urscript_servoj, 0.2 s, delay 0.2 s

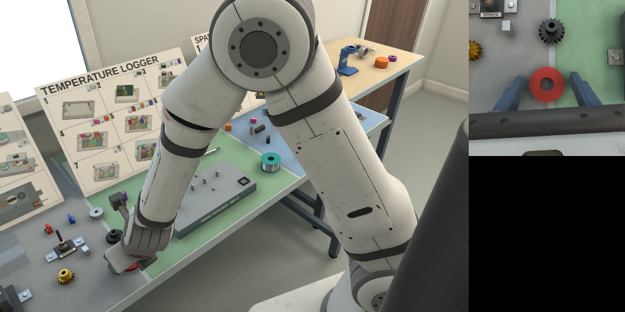R joints -59 25 132 -109 18 -42, 367 380 16, 49 24 -84, 44 -90 0, 68. Torso joints 412. Camera -158 328 644, 75 -28 -60, -36 -93 -1
servoj([-1.0255, 0.4355, 2.3087, -1.9005, 0.3156, -0.7345])
rq_move(98)
set_torso([0.412])

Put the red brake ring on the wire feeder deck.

servoj([-1.0253, 0.4358, 2.3088, -1.9018, 0.3159, -0.7333])
rq_move(195)
